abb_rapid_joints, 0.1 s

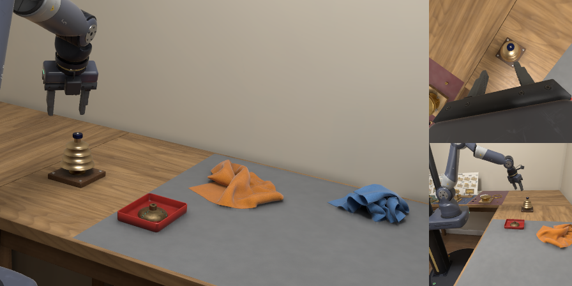R joints -1 32 79 19 49 136, 610 67 995, 35 25 -90, 58 -82 0, 59. Torso joints 463. Base. Camera -688 -541 1403, 93 19 -31, 22 -97 8
MoveAbsJ [-1.2,31.8,78.9,18.8,49.0,136.1], vmax, fine, tool0;
g_MoveTo 59.5;
Set_torso [463.4];
Set_base [0.0,0.0,0.0];

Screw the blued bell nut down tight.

MoveAbsJ [-0.6,29.7,82.3,22.1,46.3,133.5], vmax, fine, tool0;
Set_base [0.2,-0.1,0.0];
